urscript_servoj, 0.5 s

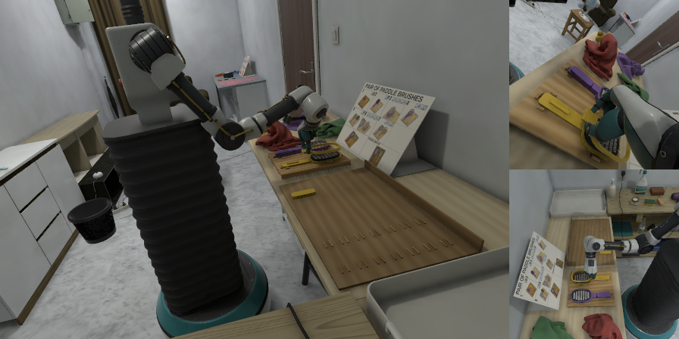R joints 26 4 84 40 -97 -74, 504 -153 81, 6 0 -100, 16 99 1, 12, tips 17 29 124, 16 66 125, 6 45 62, -10 43 56, -22 42 51. Torso joints 413. Base. Camera -29 -1102 525, 27 86 -42, 92 -36 -14
servoj([0.4518, 0.0650, 1.4623, 0.7032, -1.6985, -1.2840])
rq_move(224)
set_thumb([0.017, 0.029, 0.124])
set_index([0.016, 0.066, 0.125])
set_middle([0.006, 0.045, 0.062])
set_ring([-0.010, 0.043, 0.056])
set_little([-0.022, 0.042, 0.051])
set_torso([0.413])
set_base([0.000, 0.000, 0.0000])

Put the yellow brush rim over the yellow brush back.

servoj([0.4492, 0.0603, 1.4537, 0.6895, -1.6882, -1.2942])
rq_move(255)
set_thumb([0.018, 0.045, 0.120])
set_index([0.018, 0.049, 0.120])
set_ring([-0.010, 0.042, 0.056])
set_little([-0.021, 0.041, 0.052])
set_base([0.000, 0.000, 0.0001])
